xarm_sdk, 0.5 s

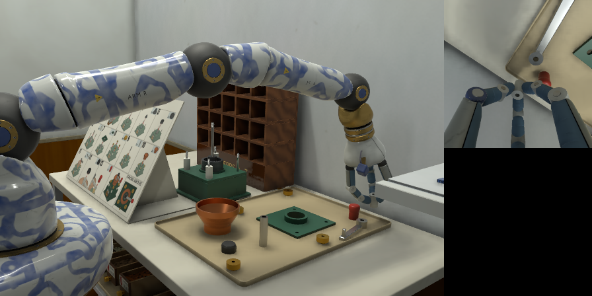R 780 -157 888, 33 -8 -94, -7 99 -11, 12, tips 0 -15 146, 13 7 146, -11 6 145. Base. Camera -52 -717 1219, 57 79 -23, 81 -59 1
arm.set_servo_cartesian([779.6, -157.3, 887.9, -173.4, 19.0, -174.0])
arm.set_gripper_position(74)
arm.move_thumb(0.0, -14.6, 145.8)
arm.move_index(13.2, 7.5, 145.8)
arm.move_middle(-10.9, 6.5, 145.1)
base.move(0.0, 0.0, 0.0)

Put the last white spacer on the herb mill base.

arm.set_servo_cartesian([739.8, -67.4, 923.7, -173.1, 15.0, -163.8])
arm.set_gripper_position(0)
arm.move_thumb(0.0, 0.4, 137.7)
arm.move_index(-4.8, -5.5, 133.8)
arm.move_middle(5.0, -3.6, 135.1)
base.move(0.0, 0.2, 0.0)
